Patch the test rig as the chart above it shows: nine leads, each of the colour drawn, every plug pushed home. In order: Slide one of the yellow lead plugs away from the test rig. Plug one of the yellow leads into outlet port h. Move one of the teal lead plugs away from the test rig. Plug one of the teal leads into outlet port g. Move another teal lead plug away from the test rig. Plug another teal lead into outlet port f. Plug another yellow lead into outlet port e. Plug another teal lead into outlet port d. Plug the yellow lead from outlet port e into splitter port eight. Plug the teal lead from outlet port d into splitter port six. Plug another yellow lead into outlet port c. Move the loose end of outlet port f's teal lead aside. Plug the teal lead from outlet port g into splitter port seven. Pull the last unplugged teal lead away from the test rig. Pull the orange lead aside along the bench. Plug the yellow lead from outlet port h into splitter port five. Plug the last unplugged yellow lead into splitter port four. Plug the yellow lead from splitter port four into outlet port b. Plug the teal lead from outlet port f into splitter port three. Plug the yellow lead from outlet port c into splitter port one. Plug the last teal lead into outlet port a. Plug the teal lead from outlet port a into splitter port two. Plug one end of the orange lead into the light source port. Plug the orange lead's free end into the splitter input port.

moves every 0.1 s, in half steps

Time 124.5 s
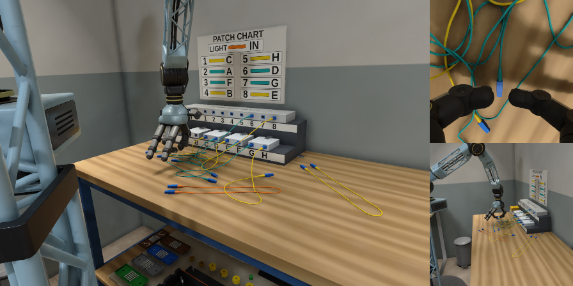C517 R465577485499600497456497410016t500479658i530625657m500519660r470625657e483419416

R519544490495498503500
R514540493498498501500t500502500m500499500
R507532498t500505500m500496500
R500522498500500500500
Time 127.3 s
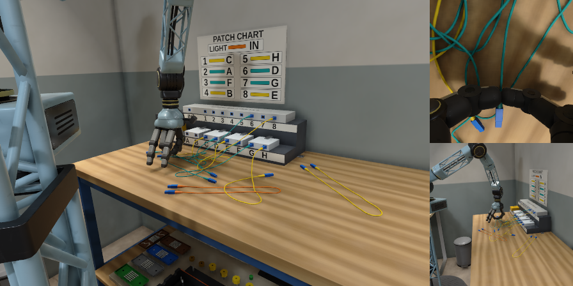C517 R456580488497600495457494410000t500488658i530598675m500508661r470599675e481422421

R371490540
R373488539
R379486538500502500500
R403472534500508500500
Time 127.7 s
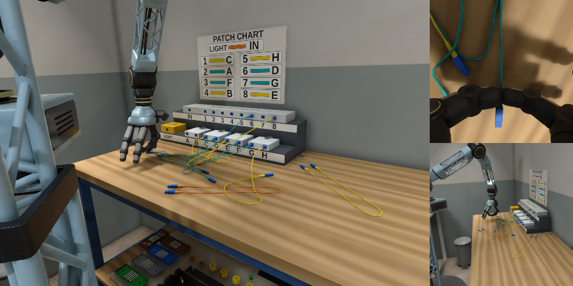C517 R430578496498600495457494410000t500488658i530598675m500508661r470598676e465422432

R437452528500516500500
R486428515498524500500
R531406508498534500500
R564394501499542498500
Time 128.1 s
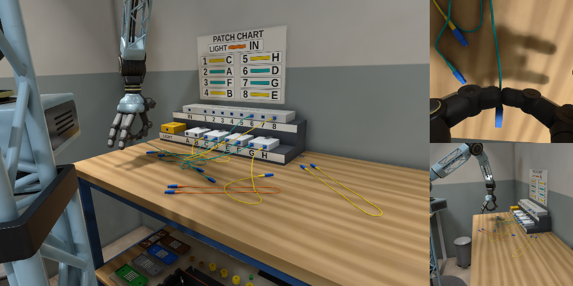C517 R425564500498600495442494418000t500488658i530598675m500508661r470598676e460414429

R580392495499546498500
R589402491499550498500
R600414488496554499500e522452437
R608430481494558499500e524464444
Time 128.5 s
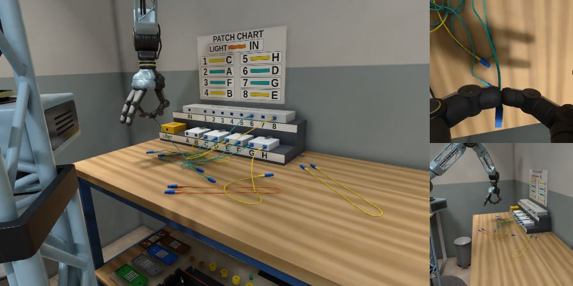C517 R442544498497600495418495444000t500488658i530598675m500508661r470598676e463401415

R615446477494562499500
R618464472494564499500
R621476468494564499500
R624486467494564499500
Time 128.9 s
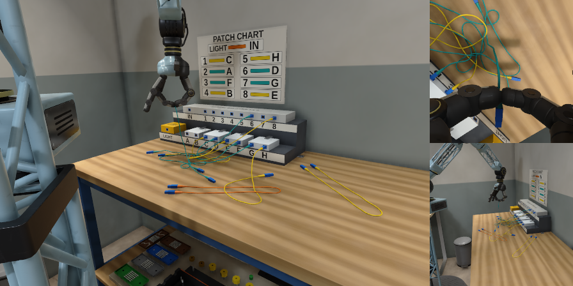C517 R466535492495600493401494486000t500488658i530598675m500508661r470598676e467396406

R624490467494566499500
R625496469496564499500
R626502474496560499500
R629512480496554499500
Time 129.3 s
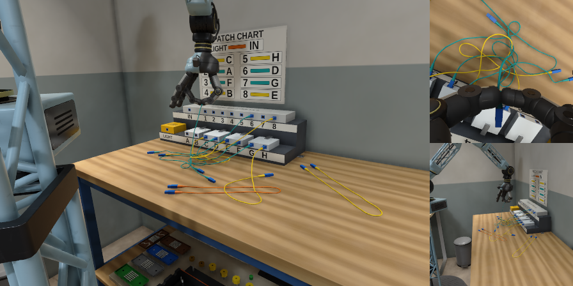C517 R492534486492599493405495531000t500488658i530598675m500508661r470598676e473396401

R628524491496548499500
R628536501496540499500
R625550512498530500500
R614556522500520500500e562582526
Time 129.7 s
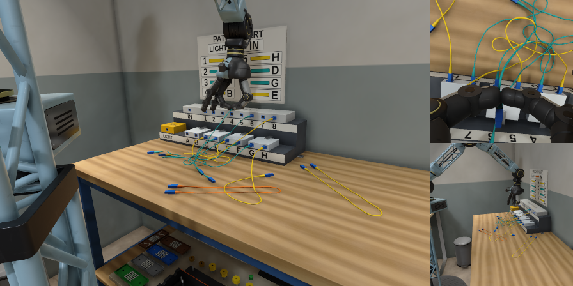C517 R518540486490599493418495557000t500488658i530598675m500508661r470598676e484407404

R601554531500514500500e557586529
R580544534500510498500
R551530535
R524516527
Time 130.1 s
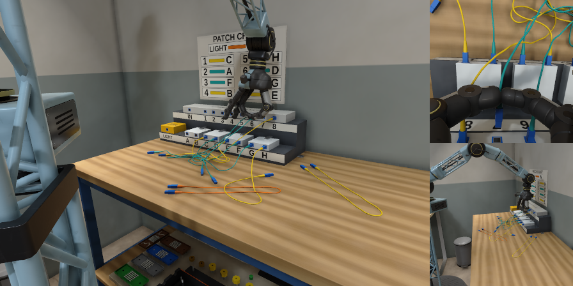C517 R535550492489599494423495564000t500488658i530598675m500508661r470597676e493423410

R507504512
hold
hold
hold
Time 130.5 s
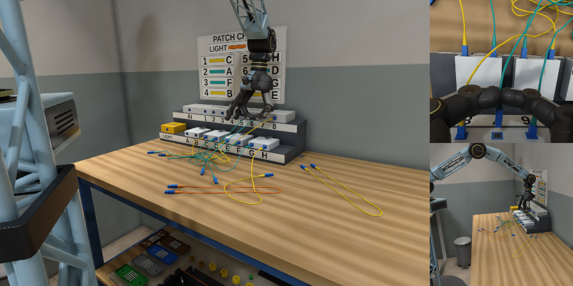C517 R536550494490599494423496564000t500488658i530598675m500508661r470598676e493425411

R500500500
R501500502
R507502506502498500500
R510502511
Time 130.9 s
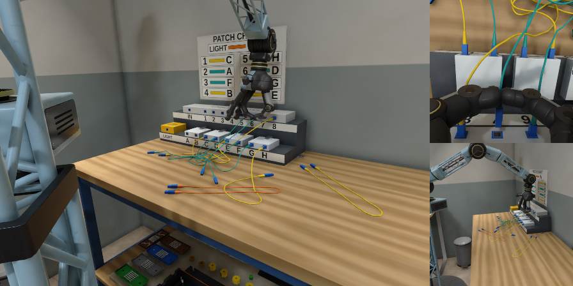C517 R536550494490599495423495563000t500488658i530598675m500508661r470598676e493425411

R510502511
R507500512
R507498512
R510498511
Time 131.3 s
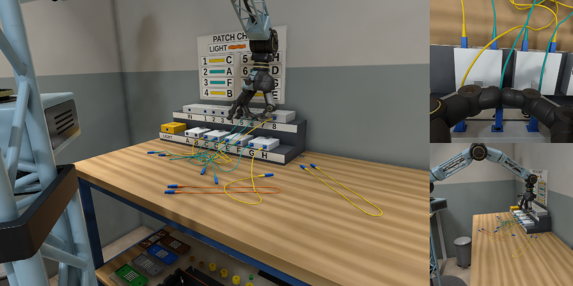C517 R538551497489599495422495563000t500488658i530598675m500508661r470598676e494428413

R510500511
R510500511
R509500513
R511500515
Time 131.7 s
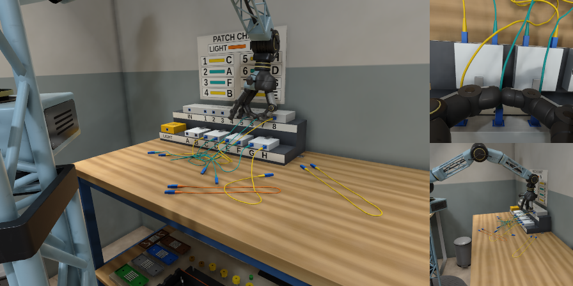C517 R540551498489599495422495563000t500488658i530598675m500508661r470598676e495430414

R514498518502498499500
R514498518502496499500
hold
hold
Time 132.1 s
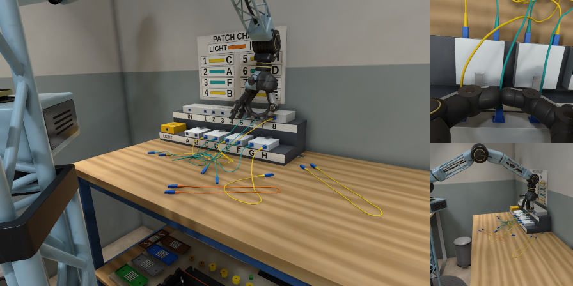C517 R541551499490599495421495561000t500488658i530598675m500508661r470597676e495432414

hold
hold
R504500507t500517488i500501499m500473480r500501499
R501498504t500512492i500510494m500481487r500510494
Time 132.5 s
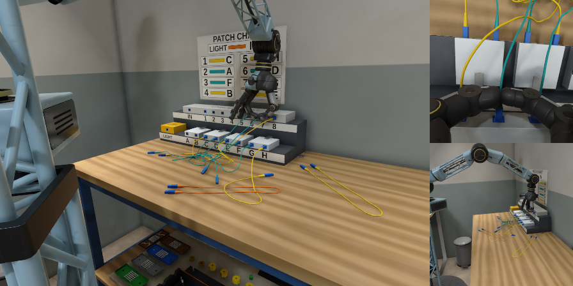C517 R541551499490599495421495561000t500488658i530598675m500508661r470597676e495431414

R500498502t500502497i500520487m500497496r500518488
R498496501t500500499i500519487m500501499r500519488
R495482497t500497499i500516489m500505499r500516489
R485468494500498500500t500492500i500511491m500510500r500511492
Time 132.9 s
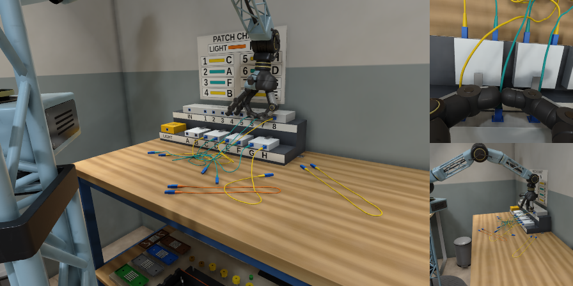C517 R540550499490599495421495561000t500487658i530618662m500509660r470617663e494430414

R459468490500492500500t500489499m500510500r500508493
R431488487500488498500t500493500i500503497m500507500r500505496
R406514489500482498500t500497500m500503500
R387532489503478497500
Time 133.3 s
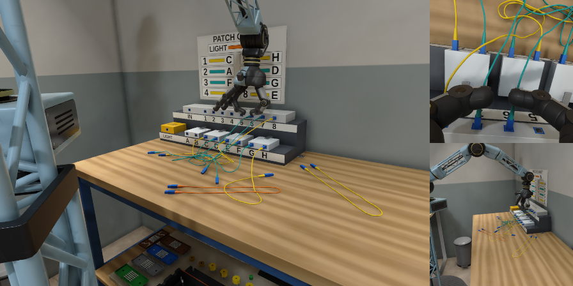C517 R528547497491600496417495555017t500479658i530624657m500519660r470625657e489420411

R379542489503476497500
R379542489503476497500
R381542491502476499500
R381544491502476499500
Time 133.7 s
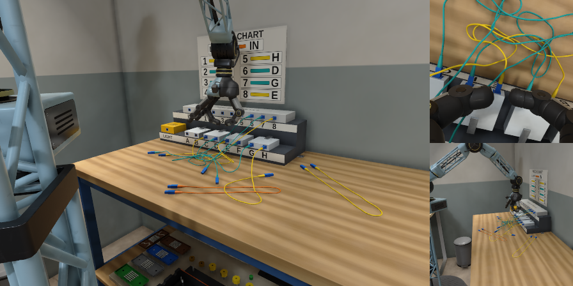C517 R504556495495600496408497540017t500479658i530624657m500519660r470625657e481413413

R381542489504476499500e468486515
R379542489504476499500e467488517
R381542489504476499500
R383542492504476499500
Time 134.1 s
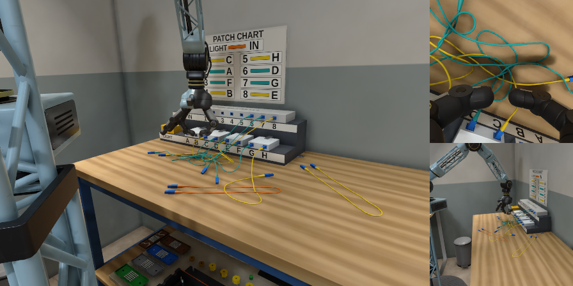C517 R479565493497600498403497523017t500479658i530624657m500519660r470625657e473411418

R391540490504478499500
R406534489502480499500
R430524493502486500500
R451516496502490500500
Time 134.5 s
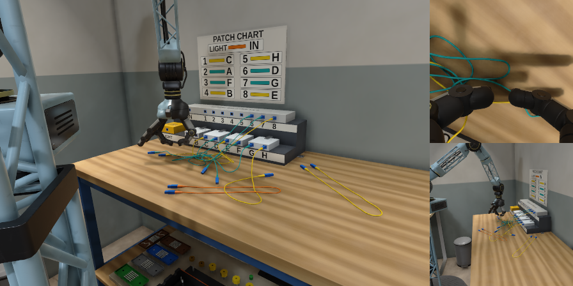C517 R460573491498600500400498510017t500479658i530624657m500519660r470625657e465410424

R478508499
hold
R500500500
hold
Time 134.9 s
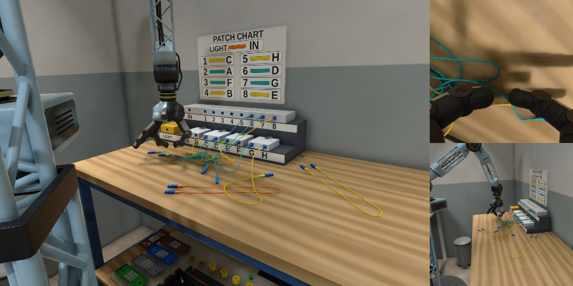C517 R457574491498600501400498507017t500479658i530624657m500519660r470625657e463410425

R500502498
R499516496
R500534490
R499548489
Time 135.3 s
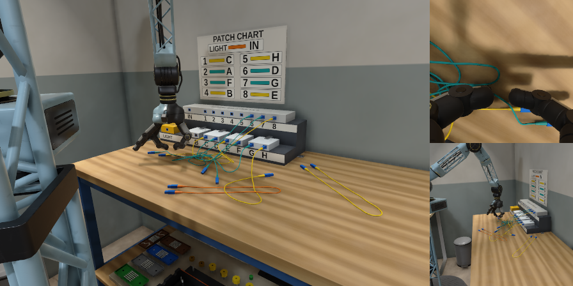C517 R457577490498600501400498507017t500479658i530624657m500519660r470625657e463412426

R500550492t500503500m500498500
R499540496500500500500t500506500m500495500
R501528496
R500514498m500495500
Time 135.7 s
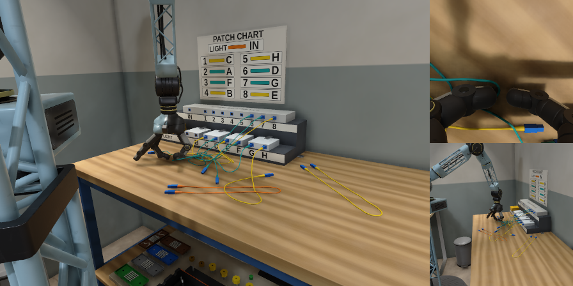C517 R457585489497600500400497507009t500483658i530624657m500515660r470625657e464417430

Rt500504500m500495500
Rm500495500
Rt500504500m500495500
Rt500504500m500495500
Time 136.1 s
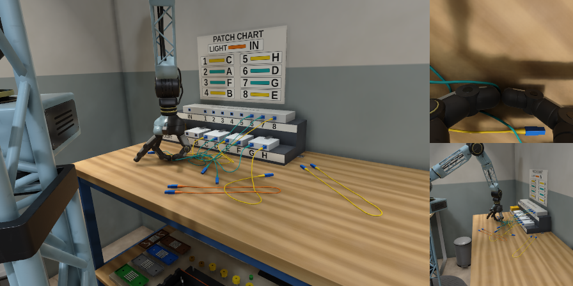C517 R457586489498600500400498507000t500487658i530624657m500510660r470625657e464418430

Rt500504500m500497500
Rt500504500m500495500
Rt500505499m500494499
Rt500505499m500494499
R498498500t500506498
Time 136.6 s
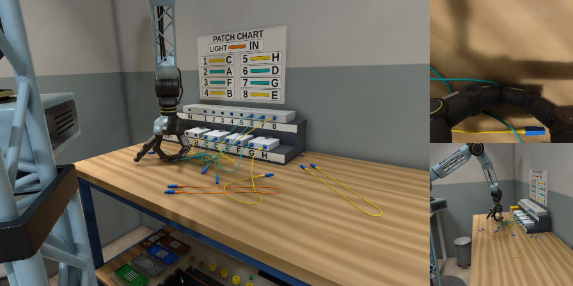C517 R457586489498600500400498507000t500489659i530624657m500508662r470625657e464418430

R492486500t500502498m500496497
R481472501t500504497i500497503m500492495r500498502
R463468501t500506495i500494505m500489493r500494505
R446474501i500493506m500489494r500491508
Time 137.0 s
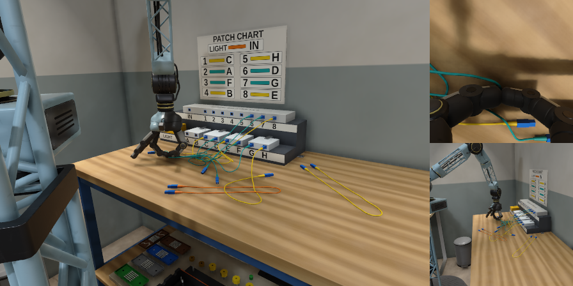C517 R453582489498600501400497507000t500490659i530622659m500507661r470623659e461414429

R434482500i500492506m500489494r500492507
R434486500i500492506r500492506
R432492500i500492506r500492506
R430498499i500492505r500494504
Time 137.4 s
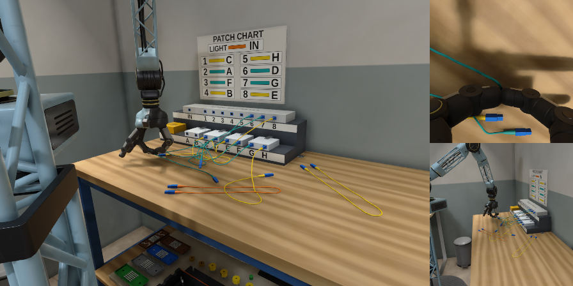C517 R440579489498600501400498508000t500489659i530613666m500507661r470610669e452411431

R430498501i500492505r500498501
R432498502i500492505
R432498502i500492505r500502499
R430500501i500492504
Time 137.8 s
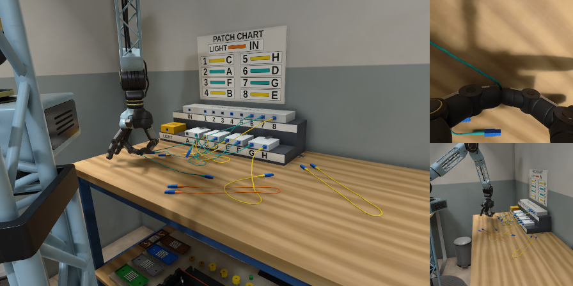C517 R426579489498600500400498508000t500489659i530603672m500507661r470604673e442410434

R430498501i500493504
R430498499i500494503
R432498500
R432500500
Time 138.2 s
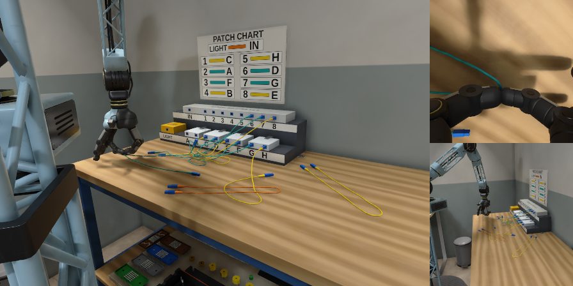C517 R411578490498600501400498508000t500489659i530596676m500507661r470607671e432409436

R434500500
R438498501i500499500
R451498500
R465500500
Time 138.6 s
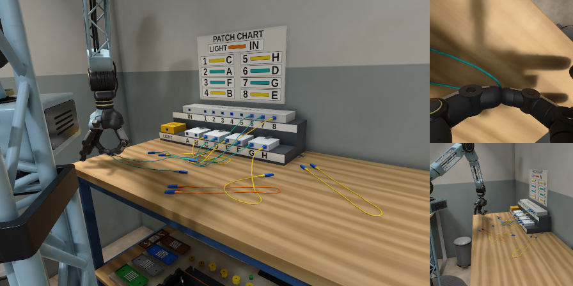C517 R399578490498600501400498508000t500489659i530594676m500507661r470607671e424409438

R484500500
hold
hold
hold
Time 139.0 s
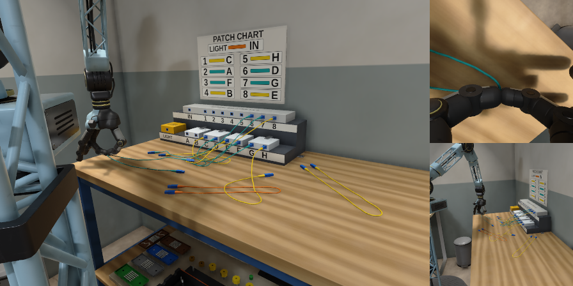C517 R397578490498600501400498508000t500489659i530594676m500507661r470607671e422409438

hold
hold
hold
hold
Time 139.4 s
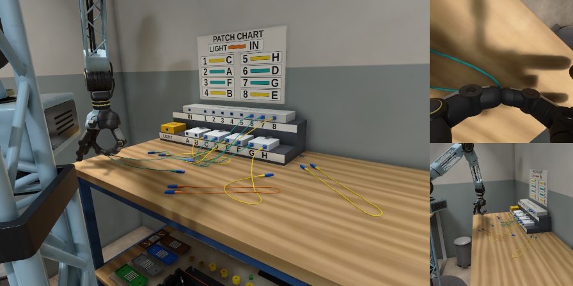C517 R397578490497600501400497507000t500489659i530594676m500507661r470607671e423409438

hold
R479504501
R458506502
R441510504
